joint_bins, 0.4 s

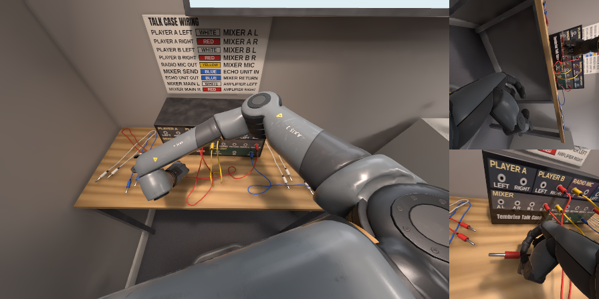R joints 82 15 -93 89 -134 87 -24, 476 101 864, 24 30 -92, 65 -75 -7, 0, tips 17 35 108, 24 51 109, 6 44 69, -13 41 62. L joints -53 24 -25 74 -28 67 129, 85 146 736, 21 -96 19, -87 -9 49, 12, tips 17 -26 108, 26 -66 109, 6 -44 75, -13 -40 66. Torso joints 691. Base. Head -16 52. Camera 122 -21 1439, 59 -17 -79, -28 -96 0

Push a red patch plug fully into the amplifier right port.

124 158 151 165 170 129 124 0 128 128 128 128 129 129 128 128 128 128 128 129 128 128 128 128 128 128 128 33 128 128 128 128 128 128 128 128 128 128 128 128 128 128 128 128 128 128
